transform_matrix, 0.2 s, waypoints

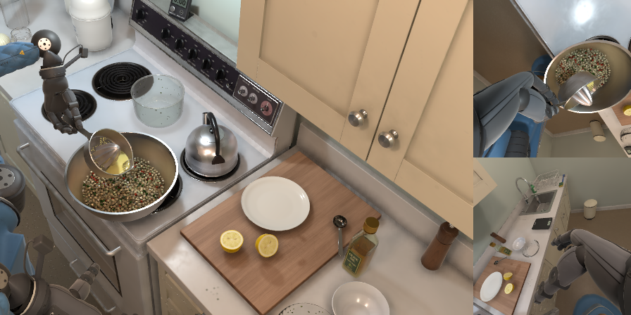R 386 -55 419, 36 70 -62, 68 -65 -33, 96, tips 17 -13 122, 29 106 124, 6 107 125, -18 107 121. L 163 507 264, 62 -70 -36, 44 -6 89, 0, tips 16 -40 123, 24 -55 124, 6 -54 124, -13 -49 121. Camera 569 -510 1272, 1 68 -73, 100 5 6
right matrix: 0.634 0.683 0.362 0.386 0.300 -0.649 0.699 -0.055 0.713 -0.335 -0.616 0.419; gripper: 0.096; thumb: 0.017 -0.013 0.122; index: 0.029 0.106 0.124; middle: 0.006 0.107 0.125; ring: -0.018 0.107 0.121
left matrix: 0.650 0.444 0.617 0.163 0.709 -0.062 -0.703 0.507 -0.274 0.894 -0.355 0.264; gripper: 0.000; thumb: 0.016 -0.040 0.123; index: 0.024 -0.055 0.124; middle: 0.006 -0.054 0.124; ring: -0.013 -0.049 0.121

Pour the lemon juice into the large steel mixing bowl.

right matrix: 0.633 0.684 0.362 0.386 0.300 -0.648 0.700 -0.055 0.714 -0.335 -0.615 0.419
left matrix: 0.581 0.535 0.613 0.169 0.743 -0.041 -0.668 0.495 -0.332 0.844 -0.421 0.272; thumb: 0.019 -0.063 0.112; index: 0.023 -0.038 0.117; middle: 0.006 -0.049 0.122; ring: -0.013 -0.050 0.121
